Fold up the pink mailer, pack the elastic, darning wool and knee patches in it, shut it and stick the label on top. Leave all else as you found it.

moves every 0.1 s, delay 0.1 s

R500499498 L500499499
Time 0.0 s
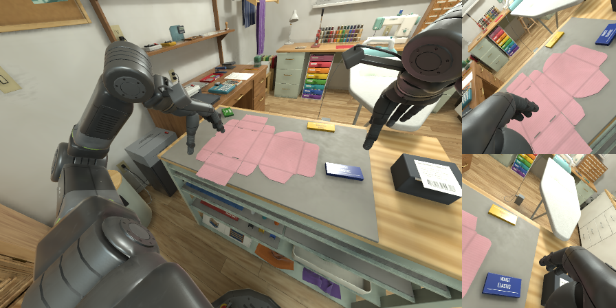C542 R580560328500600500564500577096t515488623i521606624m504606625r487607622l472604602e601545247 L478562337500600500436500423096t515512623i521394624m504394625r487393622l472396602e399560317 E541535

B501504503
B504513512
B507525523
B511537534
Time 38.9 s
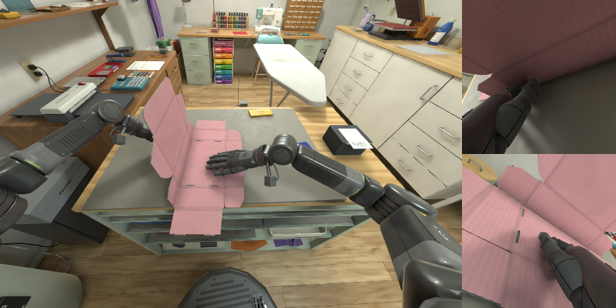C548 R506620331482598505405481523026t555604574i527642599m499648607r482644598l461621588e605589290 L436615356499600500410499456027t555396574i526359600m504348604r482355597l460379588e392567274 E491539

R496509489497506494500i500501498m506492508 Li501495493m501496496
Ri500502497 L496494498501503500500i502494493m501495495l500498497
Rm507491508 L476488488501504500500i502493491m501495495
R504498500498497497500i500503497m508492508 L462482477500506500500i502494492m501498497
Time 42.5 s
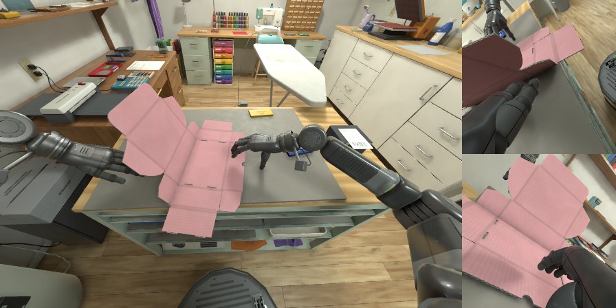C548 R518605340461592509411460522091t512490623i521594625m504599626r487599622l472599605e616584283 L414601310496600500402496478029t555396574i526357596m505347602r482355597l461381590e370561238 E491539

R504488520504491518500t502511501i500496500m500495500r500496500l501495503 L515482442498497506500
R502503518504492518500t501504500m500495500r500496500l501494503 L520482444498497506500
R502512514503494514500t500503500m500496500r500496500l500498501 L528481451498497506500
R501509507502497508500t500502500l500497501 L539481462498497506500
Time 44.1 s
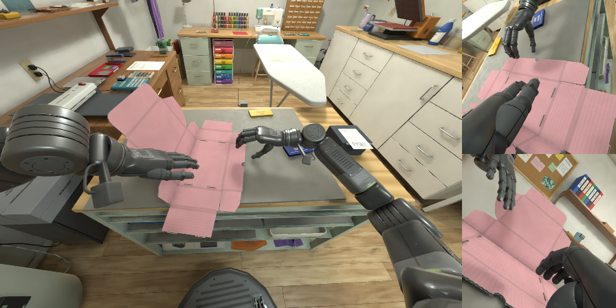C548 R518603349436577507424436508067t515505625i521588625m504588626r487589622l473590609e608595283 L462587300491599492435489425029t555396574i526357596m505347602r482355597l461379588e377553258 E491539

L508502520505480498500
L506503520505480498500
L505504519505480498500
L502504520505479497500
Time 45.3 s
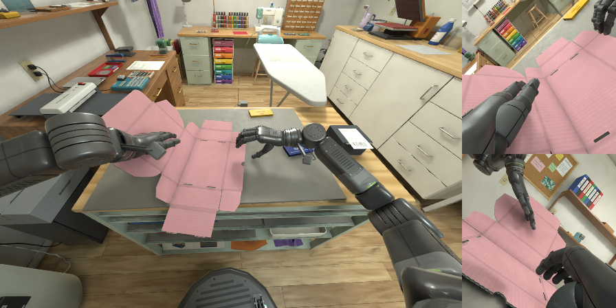C548 R518603349436577507424436508067t515505625i521588625m504588626r487589622l473590609e608595283 L452590321500600504489504401029t555396574i526357596m505346602r482355597l461380589e379556260 E491539

L467498503
L466499503
L472499502e490496479
L484499501
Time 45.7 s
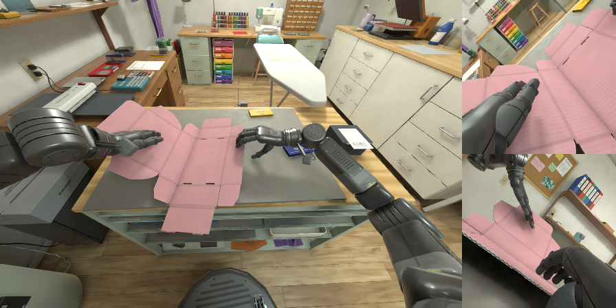C548 R518603349436577507424436508068t515505625i521588625m504588626r487589622l473590609e608595283 L437590323500600504489504401029t555396574i526357596m505346602r482355597l461379588e373556249 E491539

hold
hold
hold
hold
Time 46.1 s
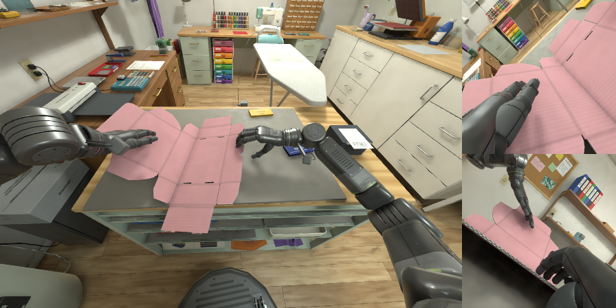C548 R518603349436577507424436508068t515505625i521588625m504588626r487589622l473590609e608595283 L435590323500600504489503401029t555396574i526357596m505346602r482355597l461379588e372555246 E491539

hold
R499499499
hold
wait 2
R491499501
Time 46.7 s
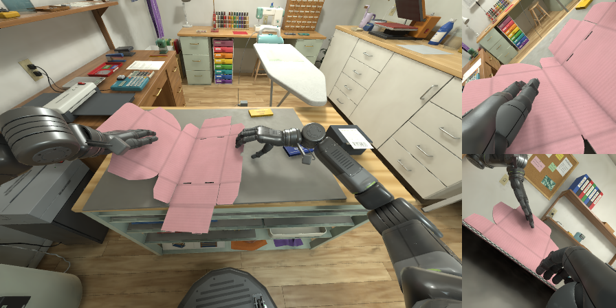C548 R518603349436577507424436508068t515505625i521588625m504588626r487589622l473590609e608595283 L435590323500600504489504401029t555396574i526357596m505346602r482355597l461379588e372555246 E491539

R483499502500500501500
R477499502e488502509
R477499502e488501509 L503499499
R477499502500501501500e487502509 L521501497498503501500
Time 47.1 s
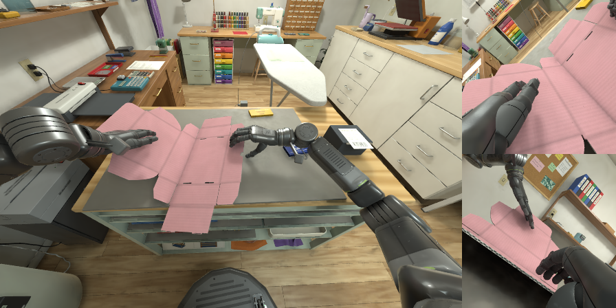C548 R512603350436576507424435508068t515505625i521588625m504588626r487589622l473590609e605596285 L435590323500600504489504401029t555396574i526357596m505346602r482355597l461379588e372555246 E491539

R479499502e487504508 L542504494496507501500
R486500501500500501500e491502506 L555506493494511501500l500501500
L557507494493512502500
L552508494493514503500
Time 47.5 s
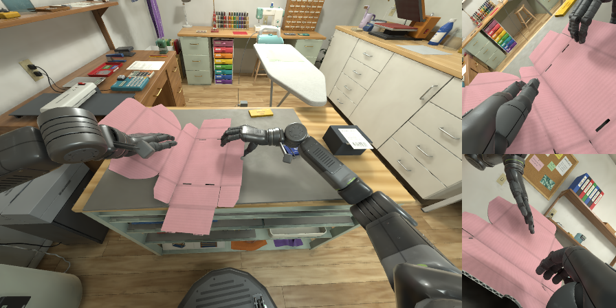C548 R504603351435576507425435508068t515505625i521588625m504588626r487589622l473590609e600597288 L450592321499600498479498402029t555396574i526357596m505346602r482355597l461380589e377555256 E491539

L544510495493516503500l499496495
L525511499492517502500
L509515502492517502500
L497523503493517503500
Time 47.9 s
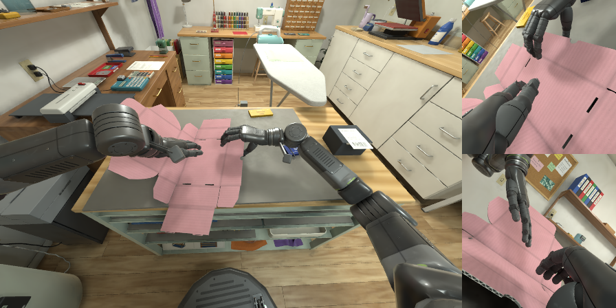C548 R504603351435575507425434508068t515505625i521588625m504588626r487589622l473590609e600597288 L465596320493599488459486410030t555396574i526357596m505346602r482355597l461380589e386557270 E491539

L494532502494515503500
L496532501497509502500
R499499499500500499500t500501500i500499500m500498500r500498500l500499500 L498528500
R498498499499500493500t500502500i500498500m500499500 L499525499e499510497
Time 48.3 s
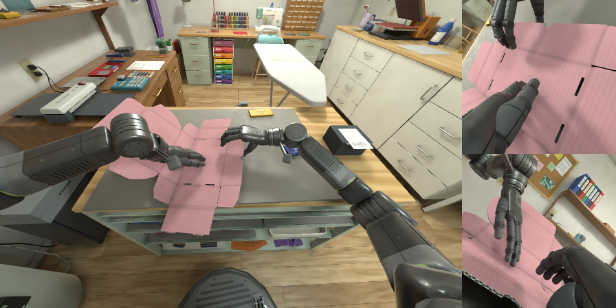C548 R504603351435576507425435508068t515505625i521588625m504588626r487589622l473590609e600597288 L463608321487598483445479419030t555396574i526357596m505346602r482355597l461379588e388561270 E491539

R496498499499500486500t500512500i500493500m500496500r500494500l500494500 L499524499500500500500m499501501
R494498499498500481500t502526498i500486500m500493499 L499519499
R493498499497500480500t502532496i500485499m500492499 Li500499500m500503504
R493497499497500480500t503528495i500488499m500494499 L499509499m500503504
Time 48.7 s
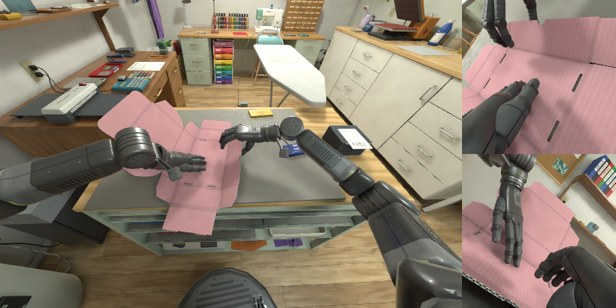C547 R504604351450587506414450509049t514516624i521578625m504583625r487583622l473584609e600591293 L463614322489599488444484419032t555396574i526356596m504342596r482355597l460379588e387565269 E491539

R493498499498500480500t501490500i500506500m500500501r500499500 Li501501502m500504505
R493498499498500480500t501484501 Lm500505506r500501501
R495499498498500481500i500506501m500499501r500496500l500497500 Lm500505507
R497501498498500480500t501493501i500501500m500498500r500497500 Lm500506508
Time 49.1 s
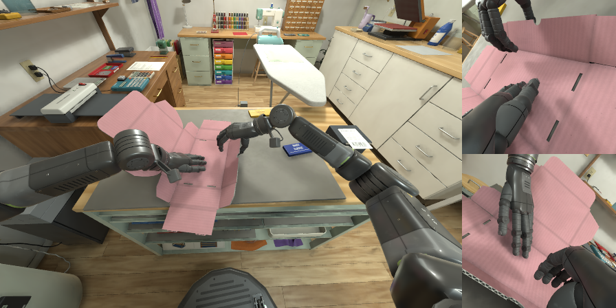C548 R503605351475597503404475510053t515512624i521579625m504581626r487582622l473584609e597582301 L463614322490599489444485418032t555396574i527356596m505342596r482355597l460379588e386565268 E491539

R498501498498500480500t501499500i500497500m500497499l500496500
R498501499497500480500t501508500r500494500l500494500 Lm499508510r500501501
R497500499497501481500t501524498i500491499m500496499 Lm499509511
R488494499499500487500t503539492i500484497m500492498 Lr500501501
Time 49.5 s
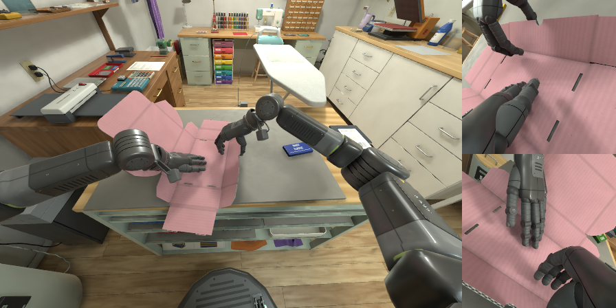C547 R503606350501600500401501511054t515508624i521577625m504578625r487577622l472578609e590575307 L463614322490599489444485418032t555396574i527356597m505343597r482355597l460379588e386565268 E491539

R477487499500500495500t504546487i499480495m500490498 Lm499510512r500501501
R468488500t503534490i500489497m500494498e475490511 Li500501500m500510512
R467492501t500485504i500513503m500505502r500503500l500503500 Lm501512513r500499500
R469496502t500472506 Li500500499
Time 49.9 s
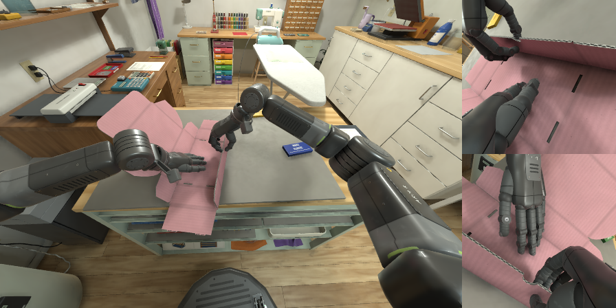C547 R496603350509600499401509511008t515541619i520559621m504569623r487574622l472576609e581570311 L463613322490599489444486418031t555396574i527357597m504344599r482356598l460379588e386565268 E491539

R473501502t500470504
R480507502t500483500 Lm500512513l500501500
R485508501m500501500 Lm500513513
R490508501t501503501 Lm500514514l500498497
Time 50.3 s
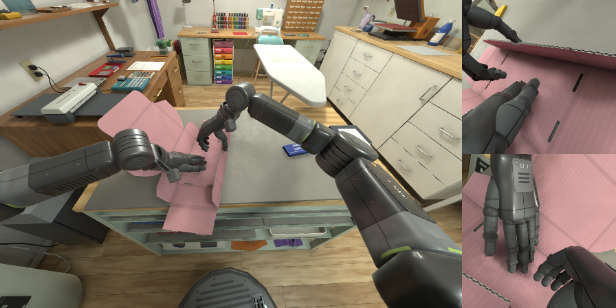C547 R487603351509600499401509511059t515502624i521576626m504576625r487577622l472579609e573569314 L463613322490599489444486418031t555396574i527357597m505344599r482355598l461380589e386565268 E491539

R493507501t501509501
R495506500t501513501 Lm500514514
R497504500t501517500 Lm500515515l499497496
Rt501519500
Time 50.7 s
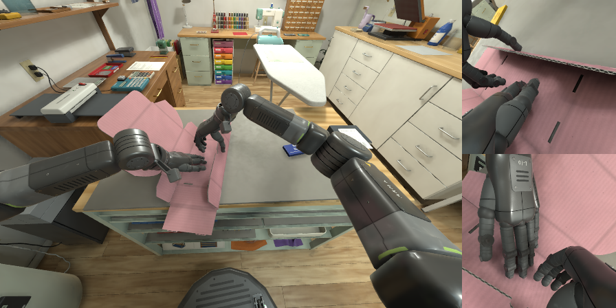C547 R485604351509600499401509511060t515501624i521576626m504576625r487577622l472579609e570569314 L463613322490599490444486418030t555396574i527357597m504345599r482355598l461380589e386565268 E491539

Rt501520499
Rt501520499 Lm500516516
Rt500519498
R498500499t500518498 Lm500517516
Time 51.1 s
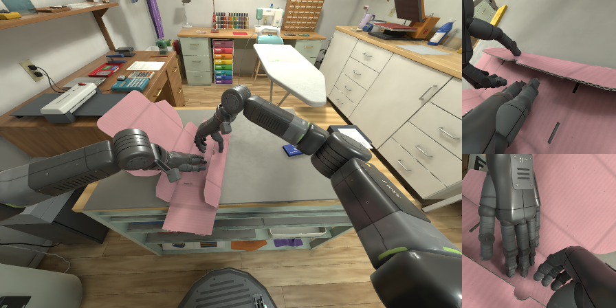C548 R485605351509600499401509511049t515512625i521576626m504576625r487577622l472579609e570569314 L463613322490599490444486418030t555396574i527357597m504345600r482355598l461380589e386565268 E491539

Rt500518498
Rt501518498 Lm501517516
R495502501
R492505505500498500500t501518497
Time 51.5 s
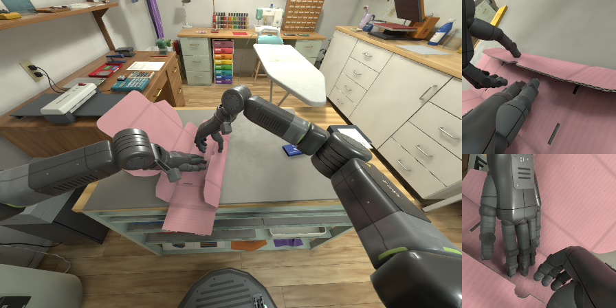C548 R485605351509600499401509512046t515515625i521576626m504576625r487577622l472579609e570569314 L463613322490599490444486418030t555396574i527357597m503346601r482355598l461380588e386565268 E491539

R491506506 Lm502517516
Rt499519497
Rt497521497
R495504501t496523497 Lm503518517
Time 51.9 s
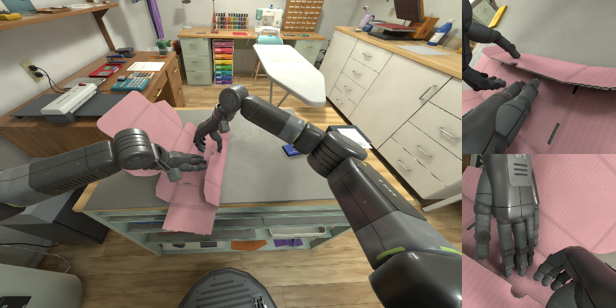C547 R484605353511599499401511510049t519512625i521576626m504576625r487577622l472579609e567569315 L463613323490599490444486418030t555396574i527357597m503346601r482355598l461380588e386565269 E491539

Rt495524496
Rt494525496 Lm504518517
Rt494526496
Rt494527495 Lm504518517
Rt494527495 Lm505519517
Rt494528495
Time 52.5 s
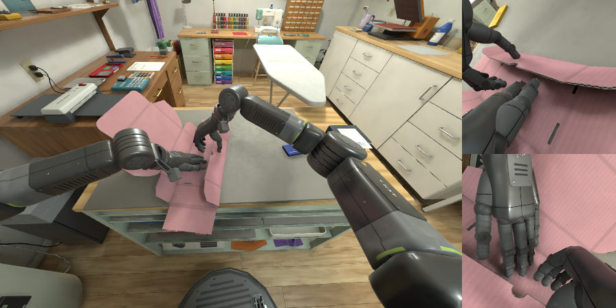C547 R483605353511599499401511510048t517513625i521576626m504576625r487577622l472579609e567569315 L463613323490599490445486418030t555396574i527357597m503346601r482355598l460379588e386565269 E491539

Rt495528494
Rt495528494 Lm506519517
R495504502500499502500t495528494
hold
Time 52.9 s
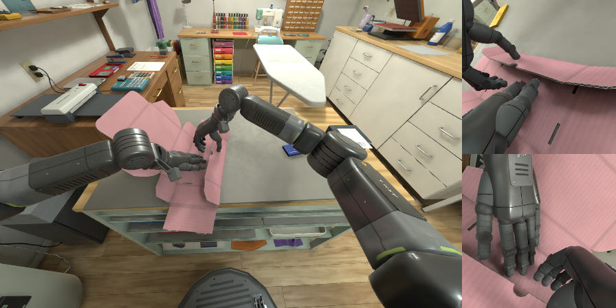C547 R484605353511599499401511510045t516515624i521576626m504576625r487577622l472579609e567569315 L463613323490599490445486418029t555396574i527357597m502347602r482355598l460379588e386565269 E491539

Lm507519517
hold
Rt495527493 Lm508519516
hold
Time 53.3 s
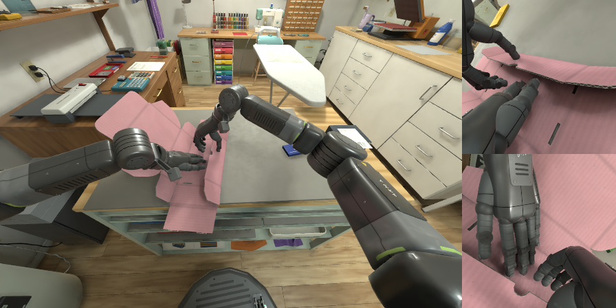C547 R484605353511599499401511510044t515517624i521576626m504576625r487577622l472579609e567569315 L463613323490599490445486417029t555396574i527357597m502347602r482355598l460379588e386565269 E491539

R501500500
R510492498500498502500 Lm509518516
R520490497
R526493496t500515496
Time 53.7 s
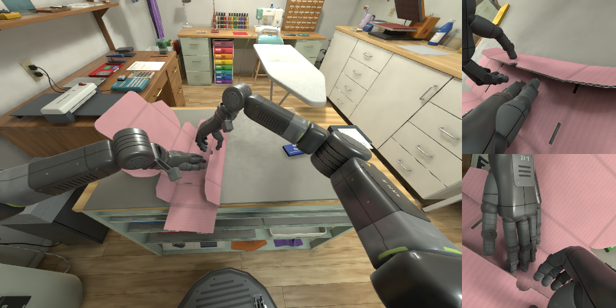C548 R487603352510600500401510509029t510532621i521576626m504576625r487577622l472579609e570569314 L463613323491599490445486417029t555396574i527357597m503347602r482355598l460379588e386565268 E491539

R528503496t501504500 Lm508519517
R527512498500499502500t502496502 Ll500501500
R521514500t502490504
R512509500t503487504
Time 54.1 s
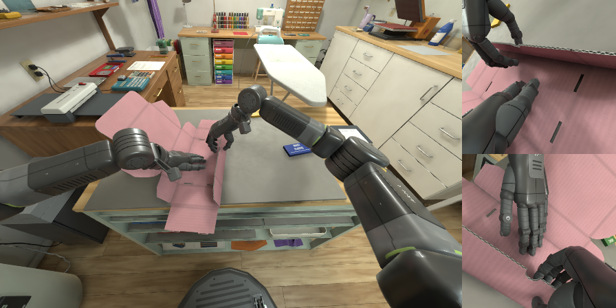C548 R497605352508600500401508508023t511538620i521576626m504576625r487577622l472579609e579571312 L463613323491599490445486417030t555396574i527357597m505346602r482355598l461380589e386565268 E491539

Rt503485503 Lm506519517l499496495
Rt502486502
hold
Rt501494501
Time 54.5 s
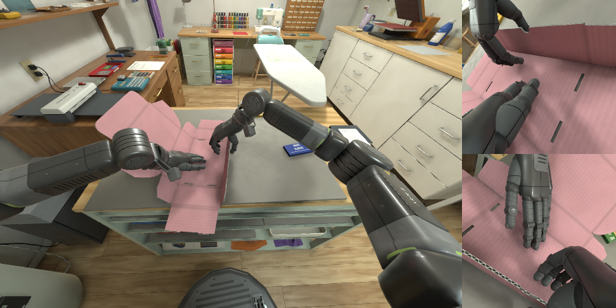C548 R499607352507600500401507508038t514523624i521576626m504576625r487577622l472579609e582572310 L463613323491599490445486417030t555396574i527357597m506346602r482355598l461380589e386565268 E491539

Rt501497500
R500500501 Lm505520517
hold
Lm504520517
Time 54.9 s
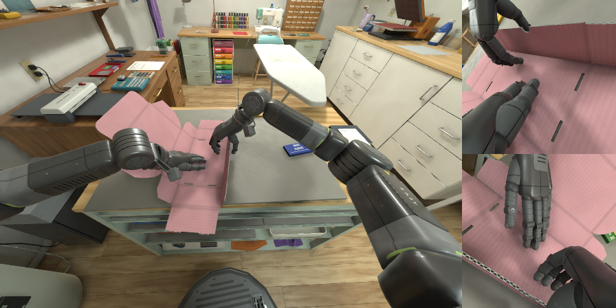C548 R498607352508600500401508508044t515517624i521576626m504576625r487577622l472579609e582572310 L463613323491599490445486418029t555396574i527357597m506346602r482355598l460379588e386565268 E491539

hold
Lm503519517
hold
hold
R501500500 Lm502519517
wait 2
Lm501519517
hold
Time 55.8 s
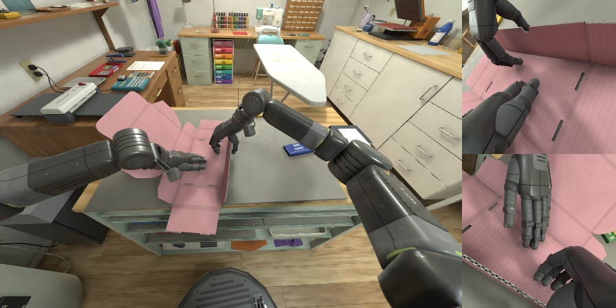C548 R499607352508600500401508508044t515517624i521576626m504576625r487577622l472579609e581572310 L463613323491599490444486418030t555396574i527357597m506346602r482355598l460379588e386565268 E491539

Rt500503500i500498500m500497500r500497500l500497500
R502499499t500507499i500495499m500498499
R503500499500499499500t500502500i500497500m500498500l500496500 L499510496492500504500m501520517
R504500499t500502500i500498500r500496500l500497500e502495501 Lm500520517
R504500499499498498500t501511498i500493499m500496500r500494500l500495500
R504499499t500501500i500497500m500498500r500497500l500497500 Lm500519516
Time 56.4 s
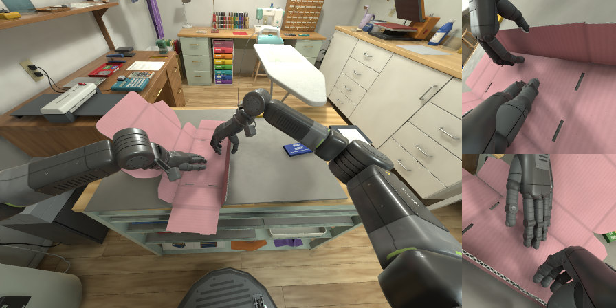C548 R499607352508600500401508507037t515521624i521572626m504574625r487574622l472575609e582572311 L464613323491599490444487418029t555396574i527357597m505347602r482355598l460379588e386565268 E491539

R503499499500499498500t500503500i500495500m500495500r500494500l500494500
R502500499500499499500t499500501i500497500m500496500 Ll500501500
R500501499500499501500i500495500m500496500r500494500l500495500
R499501499500500502500t500503500i500496500m500495500l500496500 Ll500498497
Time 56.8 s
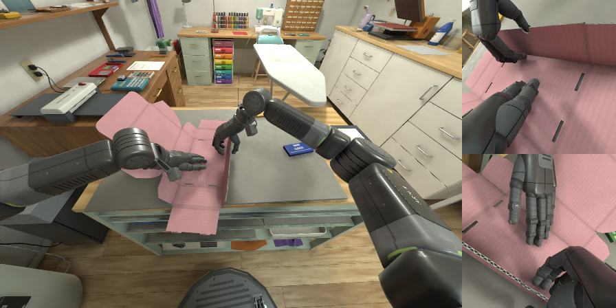C548 R501607352511599500401511506028t515525624i521567625m504569625r487567622l472569609e582571311 L464613323491599490444487418029t555396574i527357597m505347602r482355598l460379588e386565268 E491539

R498501500500500502500t500503500i500496500m500496500r500495500l500495500 L498507495
R498501500500500502500t500503500i500496500m500496500 L499492492492498504500
R498501500500500502500t500506500i500495500m500495500r500494500l501496500 L499474487493497503500
R498500499501500502500t500504500i500496500l501496500 L498463477496500502500m500517515
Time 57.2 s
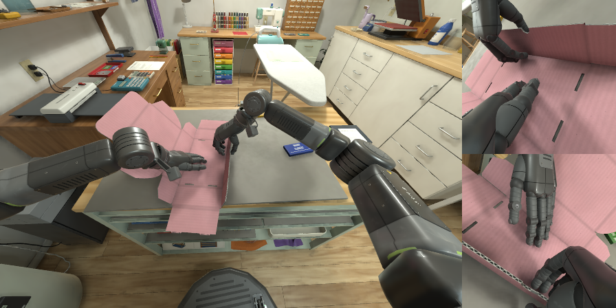C548 R500608351508600499400508505019t515529624i521562625m504564625r487562622l472564609e582572310 L464612322491599488445485418028t555396574i527357597m505349604r482355598l461380589e386564268 E491539

R498500498501500502500t500504500i500495500m500495500r500494500l500496500 L497461467499504501500m500506505
R499500498t500503500i500495500m500495500r500494500l500496500 L495465460500509500500m499491493
Rt500504500i500495500m500495500r500494500l500496500 L493468458500512499500m499486488e483483479
R500500500500500498500t500504500i501500500m500495500l500496500 L492469459500514499500m500487489e483483477
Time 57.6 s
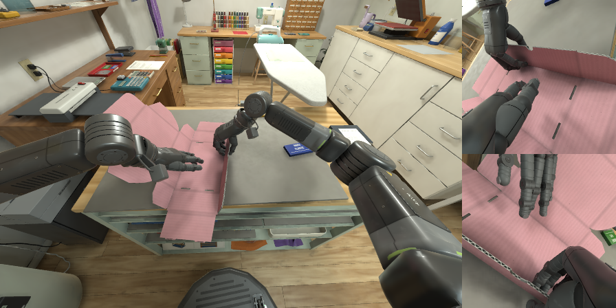C548 R499608351506600500400506505009t515533624i521557626m504559625r487555622l472559609e583572309 L463598310489599487441483421021t555396574i527357597m505363617r482355598l461380589e383558264 E491539

R500501500500500496500t500504500i500502500m500495500l500496500 L493471461500514500500m500490491
Rt500499500m500495500r500499499l500496500 L496481474500510500500m500494494
Rt500509497i499494498m500498499r500497499l500496500 L499492488
Rt503524489i499484494m500495496r501495498
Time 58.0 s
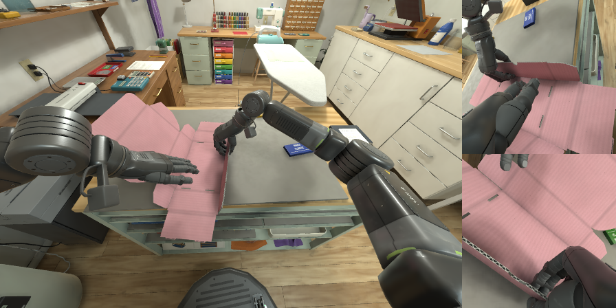C548 R499608351509600500401509505004t515536624i521557626m504554626r487552622l472554609e582572310 L460588296488599490428484432029t555396574i527357597m504348604r482355598l461380588e377553257 E491539

Rt505537480i499478490m500492494r501494498 L501499500
Rt505537479i499480490m501490495r501493497
R501499499i499480490m501491495
hold
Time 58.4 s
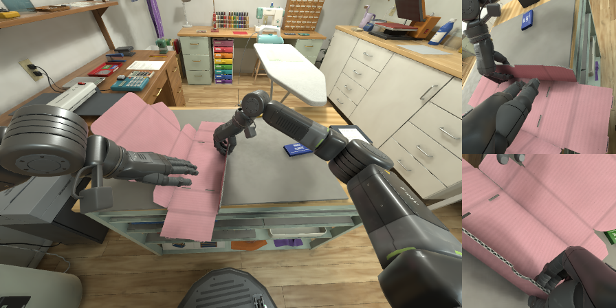C548 R499609351509600500401509505000t516540623i520552624m504553624r487551622l472551609e582572310 L460587296488599490428484433029t555396574i527357596m504347602r482355598l461379588e377552256 E491539

R501499498m500491495r502493497 L500499500
hold
hold
hold
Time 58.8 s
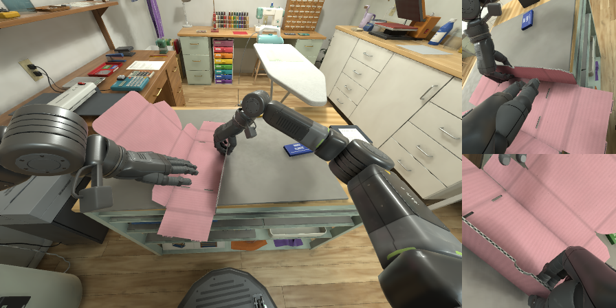C548 R499608351509600500401509505000t516540623i521553625m504552624r488550622l472551609e582572310 L460587296488599490428484433029t555396574i527357596m504347602r482355598l461379588e377552256 E491539

R501496499
R502494498500501500500
R504494494500507500500
R506497490500513500500i499478489
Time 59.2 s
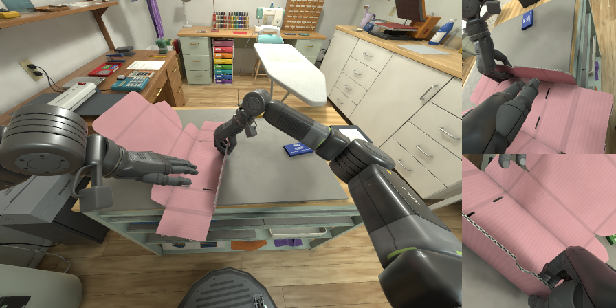C548 R500607351509600500401509506000t516540623i521553625m504552624r488550622l472551609e582571310 L460587296488599490428484433029t555396574i527357597m504347602r482355598l461379588e377552256 E491539

R507499488500517500500
R507499487500518500500
R506500487500519500500
R505500486500519500500
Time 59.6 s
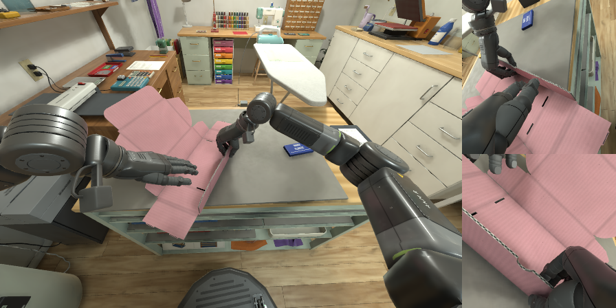C548 R502607346508600498404509528000t516541623i520553625m504552624r488550622l472551609e588572308 L460587296488599490428484433029t555396574i527357597m504347602r482355598l461379588e377552256 E491539

R503500486500518500500
R502499487500518500500
R502499487500518499500
R501499487500518499500
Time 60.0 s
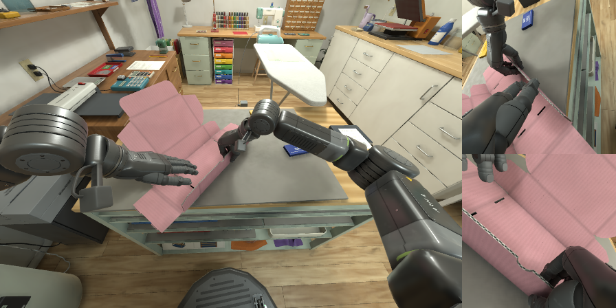C548 R503607341507600496414508551000t516541623i520553625m504552624r488550622l472551609e593572306 L460587296488599490428484433029t555396574i527357597m504347602r482355598l461379588e377552256 E491539

R499499486500518500500 Ll500501500
R499499486500518500500e499499501 L497500501
R498499487500518500500 L483499511499502501500
R498499487500518499500 L466498521499505502500l499496495
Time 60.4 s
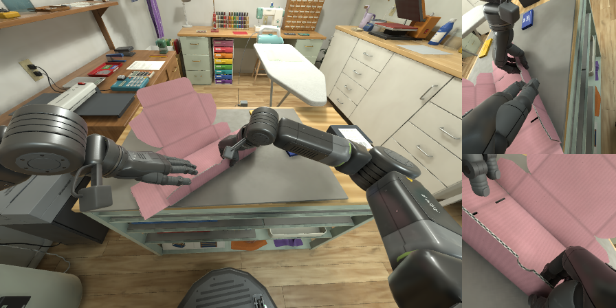C548 R503607337506600494427508567000t516541623i520553625m504552624r488550622l472551609e593573305 L459587296488599490428484433029t555396574i527357597m504347602r482355598l461381590e377552256 E491539

R496499487500518499500t504534481i499477488m501492496 L456498528498506502500
R495499487500518499500 L454499529498506502500
R495499488500518500500 L454498529499506503500
R495500489500518500500 L454498528499506503500
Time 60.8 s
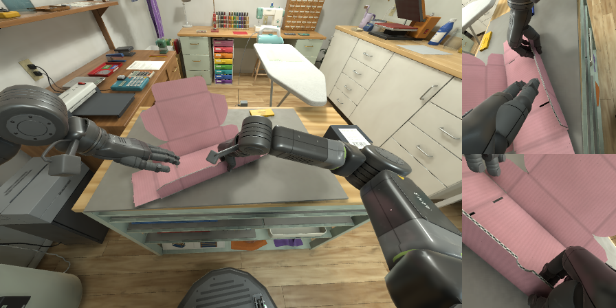C548 R502607331505600493448509585000t516540623i521553625m505552624r488550622l472551609e590573307 L442587307484598488423480439029t555396574i527357597m504347602r482355598l461380588e374554251 E491539

R494500489500518500500 L454498529499506503500
R493499489500518500500 L455498529499506503500e502497504
R492499489500518500500 L455498529499506503500e504496508
R493499490500517500500 L455497529499506503500e506496512
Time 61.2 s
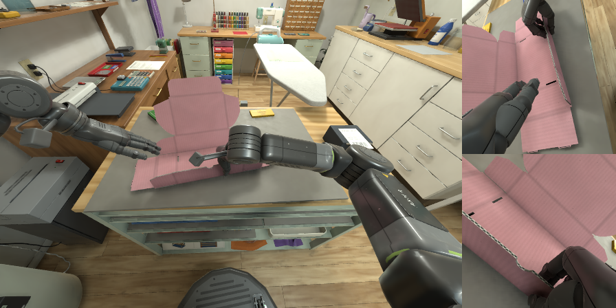C548 R499607328503600492467508594000t516540623i521553625m505552624r488550622l472551609e584575309 L426587317481597487420477445029t555396574i527357597m504347602r482355598l461379588e374554250 E491539

R496500493499511500500 L455498528499506503500e507497514
R499501497 L456497528499507503500
R501506499 L456497529499507504500
R501511499 L459497527499506503500
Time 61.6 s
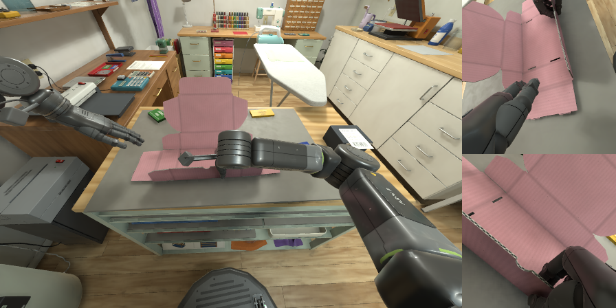C548 R497607325502600492482509598000t516540623i521553625m505552624r488550622l472551609e578576310 L405586330476596487415473454029t555396574i527357597m504347602r482355598l461379588e377552255 E491539

R502510499 L473498517
L489499506500501502500
L499499501
L501499500500500501500
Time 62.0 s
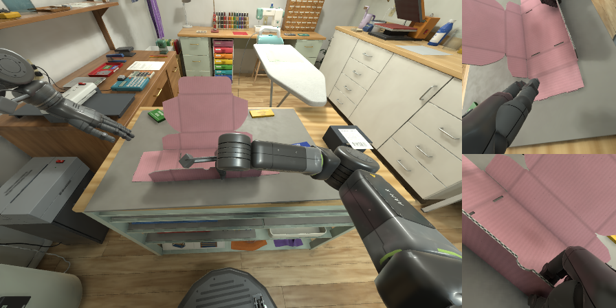C548 R497609326501600492482508598000t516540623i521552625m505552624r488550622l472551609e578577310 L395586336473596487414470458029t555396574i527357596m504347602r482355598l461379588e380551262 E491539

hold
hold
L513503516
L524507532500501500500
L533510542
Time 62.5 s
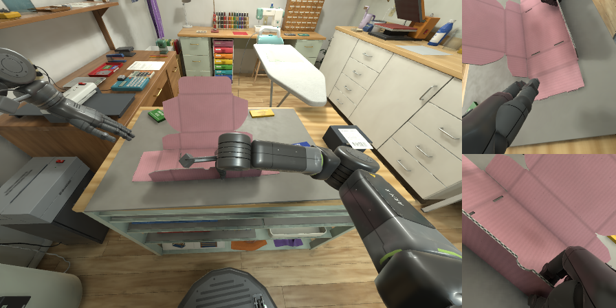C548 R497609326501600492482508598000t516540623i521552625m505552624r488550622l472551609e578577310 L396587338473595487415470457029t555396574i527357597m504347602r482355598l461379588e382551264 E491539

L532510542
Rt504536479i498480489r500495498 L531510541
L530512538501501501500
L528520527
